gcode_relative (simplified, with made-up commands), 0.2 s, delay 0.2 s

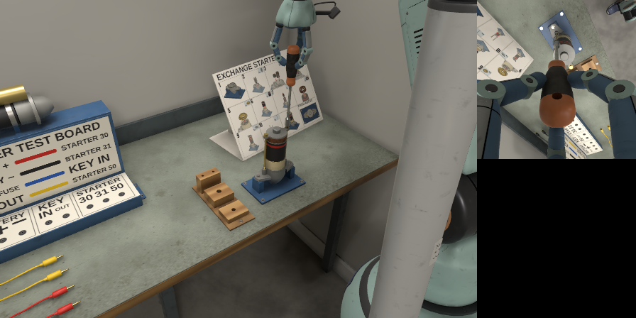R 498 -119 392, 0 0 -100, -46 89 0, 27, tips 0 -21 146, 19 11 146, -18 10 146. Base. Camera -173 501 744, 67 -45 -59, -56 -83 -1

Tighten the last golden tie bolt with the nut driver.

G91 G1 X0.2 Y-0.1 Z-0.8 A0.0 B0.0 C0.0 S11.7
